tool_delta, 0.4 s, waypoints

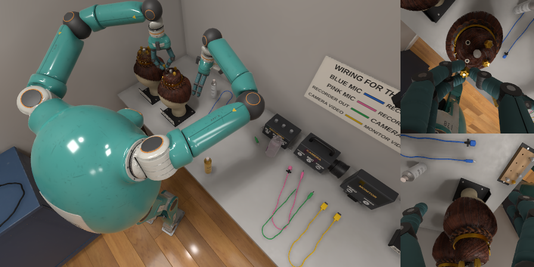R -18 667 719, -19 98 8, -38 0 -92, 122, tips 0 -70 145, 12 69 146, -12 70 146. L -183 591 759, 0 100 0, 100 0 -5, 4, tips 0 11 145, 12 -11 146, -12 -10 147. Base. Camera 948, -3 84 55, 100 4 0

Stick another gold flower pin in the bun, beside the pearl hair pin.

R500500500500500500501t500501500i500500500m500500500 L499501502502500500496t500495498i500503499m500504499 B500500500
